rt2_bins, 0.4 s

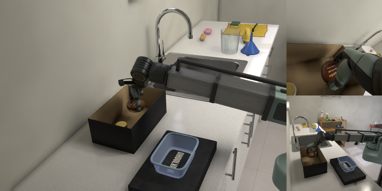R 596 531 87, 0 0 -100, 100 -8 0, 72, tips 15 3 124, 24 91 125, 6 90 125, -10 42 56. Camera -464 793 728, 84 -24 -49, -31 -95 -7

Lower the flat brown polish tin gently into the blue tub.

0 73 126 169 128 128 128 102 128 128 128 128 128 128 128 128 128 128 128 128
